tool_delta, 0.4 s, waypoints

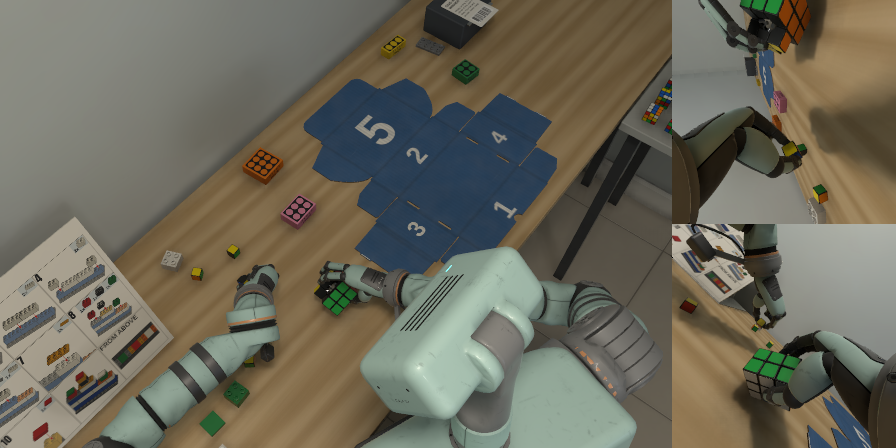R -5 1129 577, -48 86 18, -74 -50 45, 49, tips 12 12 104, 21 74 105, 6 74 105. L -172 1122 593, -56 71 43, -59 2 -81, 7, tips 13 -24 104, 13 -50 105, 5 -37 53. Base. Camera 1185, -1 84 54, 100 1 0

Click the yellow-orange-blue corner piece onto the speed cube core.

R470541465522504511485t504536488i498478497m499478495 L500500499500500500493t501490497i502510496m500500501 B500500500
